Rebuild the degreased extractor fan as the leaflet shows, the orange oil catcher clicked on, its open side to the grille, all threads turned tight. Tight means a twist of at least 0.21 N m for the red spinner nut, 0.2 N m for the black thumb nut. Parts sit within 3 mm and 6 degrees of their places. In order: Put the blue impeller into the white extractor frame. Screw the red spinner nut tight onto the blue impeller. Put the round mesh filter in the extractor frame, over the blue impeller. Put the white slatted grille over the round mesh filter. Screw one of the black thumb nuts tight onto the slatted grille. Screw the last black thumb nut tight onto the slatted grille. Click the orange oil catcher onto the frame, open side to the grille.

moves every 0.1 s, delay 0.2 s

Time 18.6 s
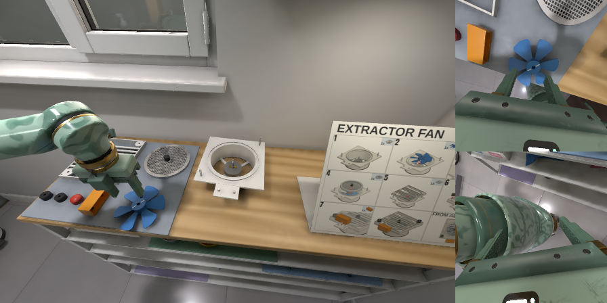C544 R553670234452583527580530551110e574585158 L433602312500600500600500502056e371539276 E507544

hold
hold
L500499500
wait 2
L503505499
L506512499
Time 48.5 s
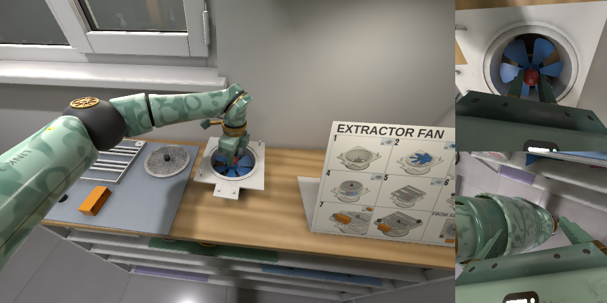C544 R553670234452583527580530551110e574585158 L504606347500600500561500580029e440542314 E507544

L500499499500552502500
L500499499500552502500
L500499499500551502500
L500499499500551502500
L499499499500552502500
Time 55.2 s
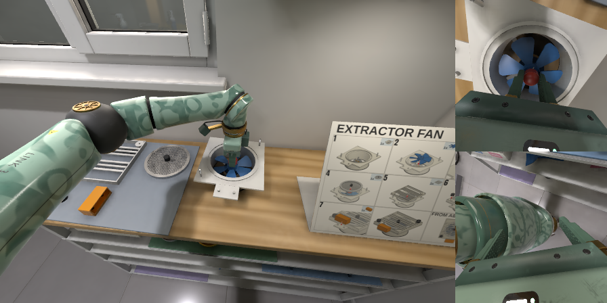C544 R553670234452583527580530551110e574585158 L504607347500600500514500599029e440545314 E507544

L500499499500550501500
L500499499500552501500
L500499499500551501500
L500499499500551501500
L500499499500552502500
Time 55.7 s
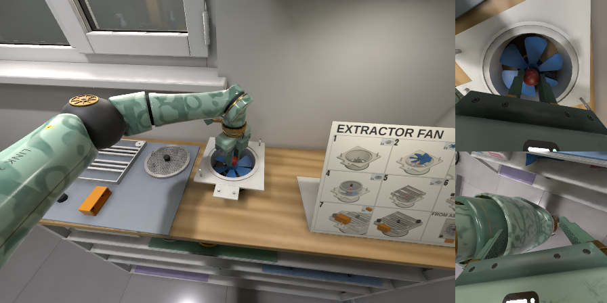C544 R553670234452583527580530551110e574585158 L504607347501600500582499558029e440541314 E507544

L500499499500552502500
L500499499500551502500
L500499499500552502500
L499499499500552502500
L499499499500551502500
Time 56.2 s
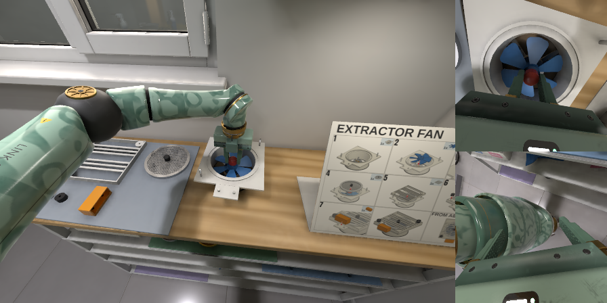C544 R553670234452583527580530551110e574585158 L504607347501600500593499464029e441537314 E507544

L499499500500551502500
L499499500500552502500
L500499500501552502500
L500499500501551502500
L499499500501552502500
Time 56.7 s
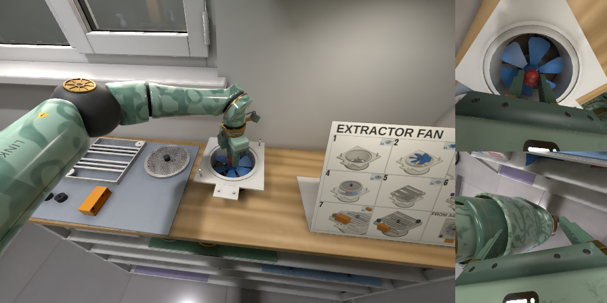C544 R553670234452583527580530551110e574585158 L504607347501600499522499402029e442534314 E507544

L499499500501552501500
L499499500501552501500
L500499500501552501500
L500499500501551501500
L500499500500551501500
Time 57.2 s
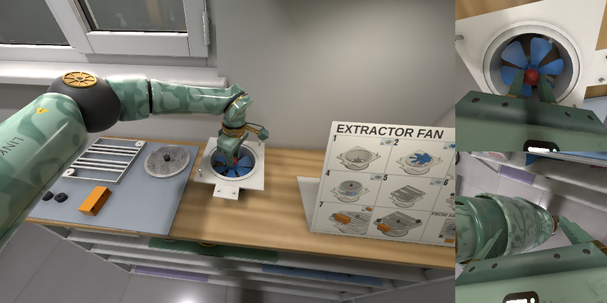C544 R553670234452583527580530551110e574585158 L504607347500600499430500428029e443532314 E507544

L500499500500551501500
L500498500500552501500
L500498500500552502500
L500498500501548502500
L500498500501530501500
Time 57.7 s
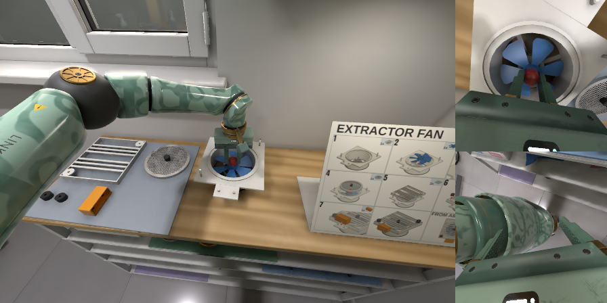C544 R553670234452583527580530551110e574585158 L504607347501600499402501519029e443530314 E507544

hold
hold
hold
L500498500500500501511
hold
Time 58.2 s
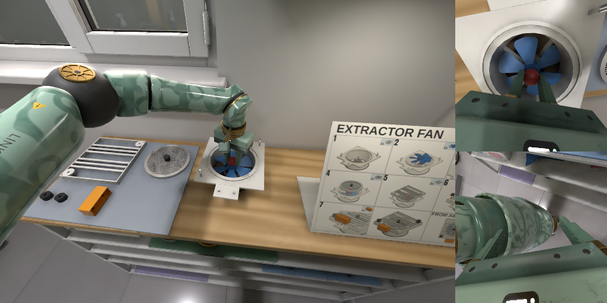C544 R553670234452583527580530551110e574585158 L504607347501600500415501552029e443530314 E507544

hold
hold
L499500500500488500500
L499500500501467500500
L500500500501453499500e497506501
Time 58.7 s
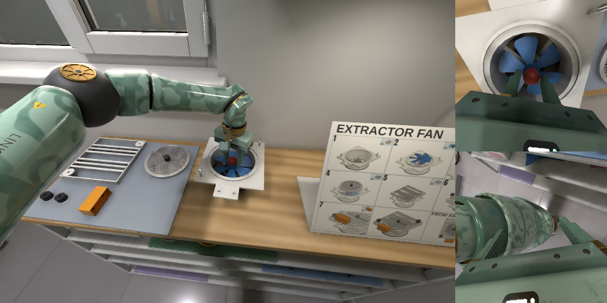C544 R553670234452583527580530551110e574585158 L504607347500600500414500550040e444530314 E507544

L500500499500449499500
L499500499500449499500
L500500500500448499500
L500500500500449499500
L500500499500449499500
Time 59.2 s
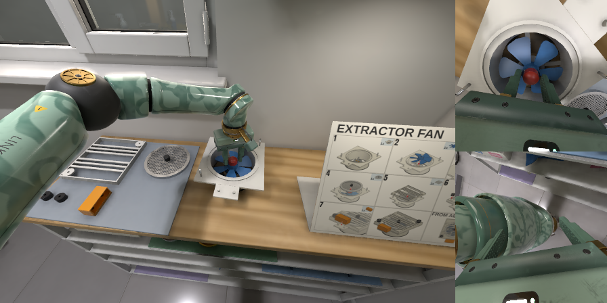C544 R553670234452583527580530551110e574585158 L504607347500600500411500455040e443532314 E507544

L500499499500448499500
L500499500501448499500
L500500500501448499500
L500500499500448499500
L499500499500448499500
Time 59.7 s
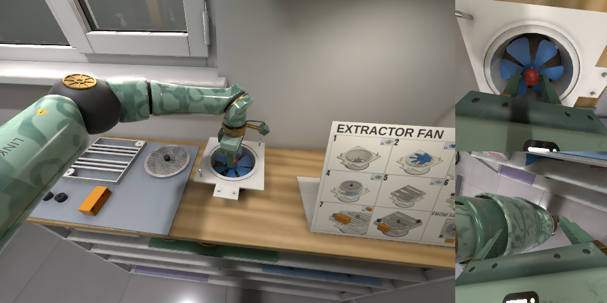C544 R553670234452583527580530551110e574585158 L504607347500600500488500401040e442534314 E507544

L499499500500448499500
L500499500501448499500
L500500499501449499500
L500500499500449499500
L500500499500448499500
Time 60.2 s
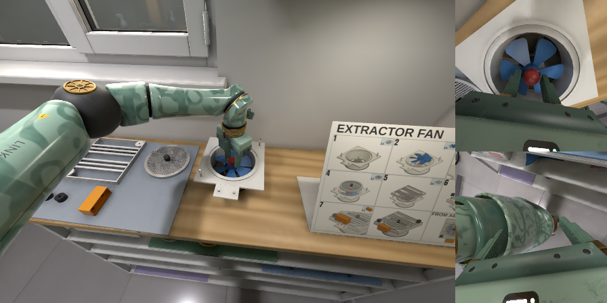C544 R553670234452583527580530551110e574585158 L504607347500600500576500435040e441536314 E507544

L500500500500448499500
L500500500500448499500
L500499500500449500500
L500500499500449500500
L500500499500448499500e498510500
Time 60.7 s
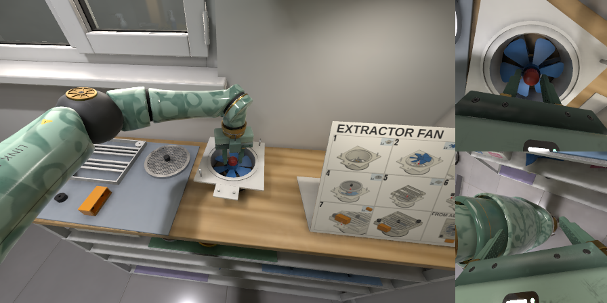C544 R553670234452583527580530551110e574585158 L504607347500600500596500528040e441539314 E507544

L499500499501448499500
L500500500501448499500
L500499500500449499500
L500500499500460500500
L500500500500480500500
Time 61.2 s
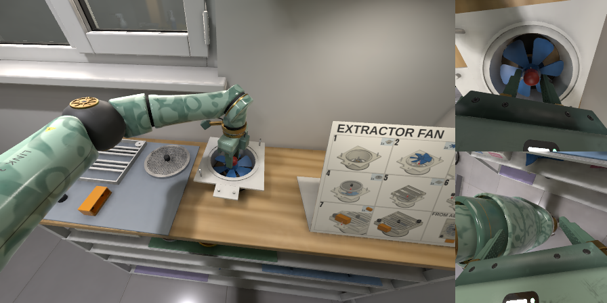C544 R553670234452583527580530551110e574585158 L504607347500600500530500595040e440544314 E507544

L500499499
hold
L500499500500501500461
L500500500
hold
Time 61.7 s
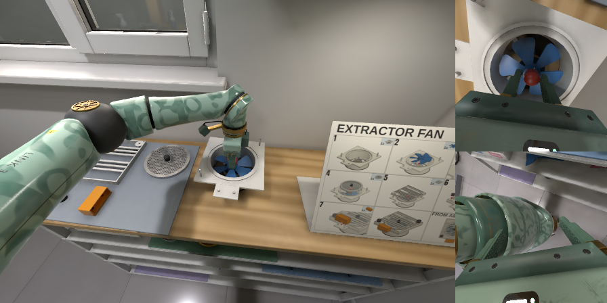C544 R553670234452583527580530551110e574585158 L504607347500600500513500599038e440545314 E507544

hold
L500500499500512500500
L500501499500532501500
L500502499500547501500
L500502499499551501500
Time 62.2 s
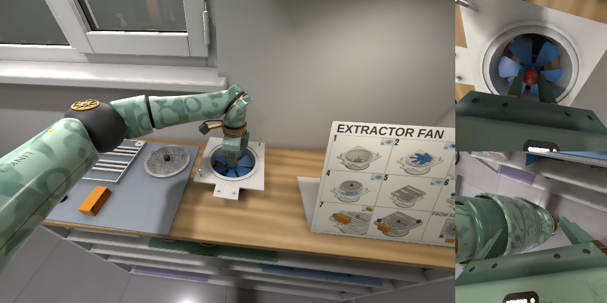C544 R553670234452583527580530551110e574585158 L504607347500600500535500594029e440544314 E507544

L500502499499552501500
L500502499500552502500
L499502499500551502500
L499502499500551502500
L499502499500552502500
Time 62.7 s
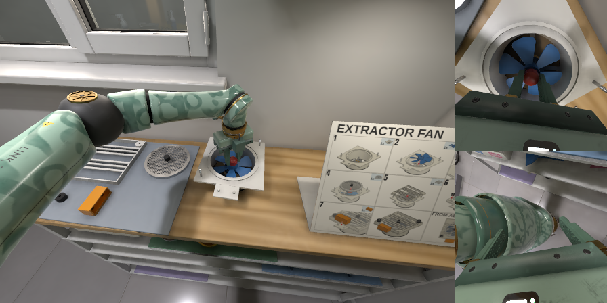C544 R553670234452583527580530551110e574585158 L504607347501600500597499524029e440540314 E507544

L499502499500552502500
L499502499500552502500
L499502499500551502500
L499502499500551503500
L499502499500552503500
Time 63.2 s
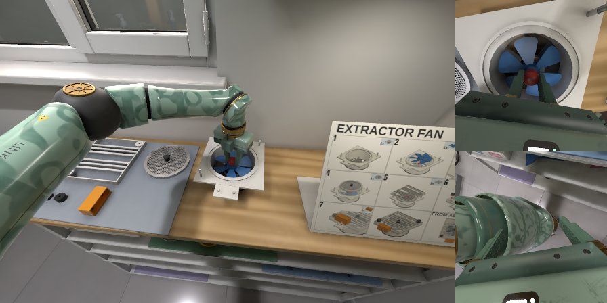C544 R553670234452583527580530551110e574585158 L504607347502600500574499433029e441536314 E507544

L499502499500552502500
L499502499501551501500
L499502500501551502500
L499501500501552502500
L499501500500552501500
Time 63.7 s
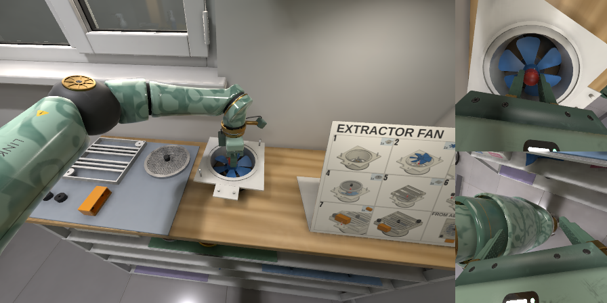C544 R553670234452583527580530551110e574585158 L504607347500600499487500401029e442534314 E507544

L499501500500551501500
L499501500500551502500
L499501500500551502500
L499501500500551502500
L499501500500551501500
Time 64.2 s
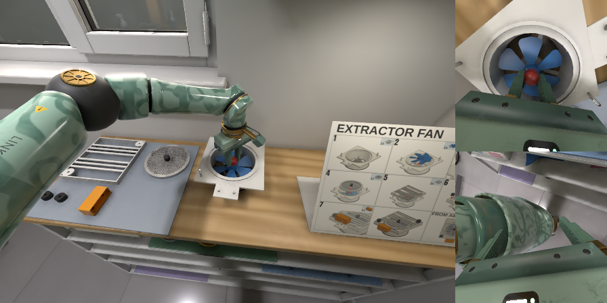C544 R553670234452583527580530551110e574585158 L504607347501600500410500456029e443531314 E507544

L499501500500553501500
L499501500500553501500
L499501499500542501500
L499501500500521501500
hold
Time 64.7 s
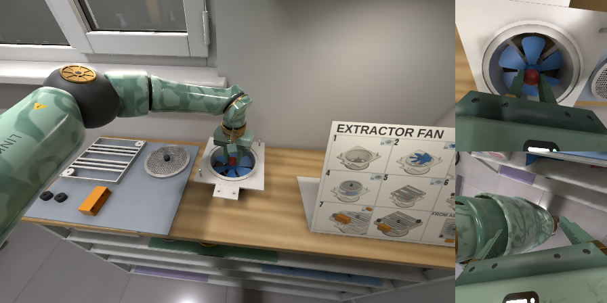C544 R553670234452583527580530551110e574585158 L504608347501600500409501542029e443530314 E507544

hold
L499500500
L499500499
L499500492
L498500485
L497500477
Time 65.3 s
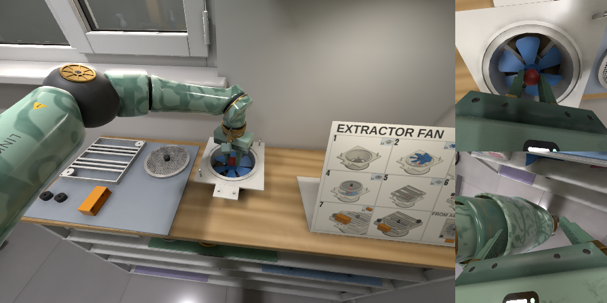C544 R553670234452583527580530551110e574585158 L504607346501600500412500547029e443530313 E507544

L497500474
L498499473
L498499473
L499499473
L499499472e494501500
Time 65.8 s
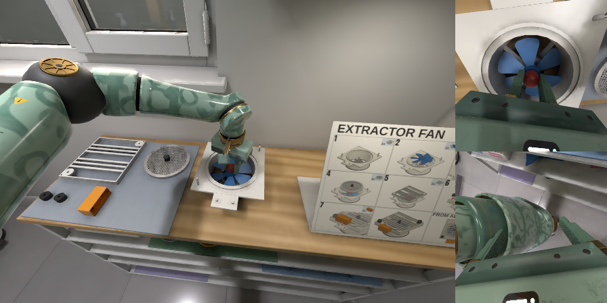C544 R553670234452583527580530551110e574585158 L502608336501600501412500547029e438527313 E507544

L499499474
L499500477
hold
hold
L501499494
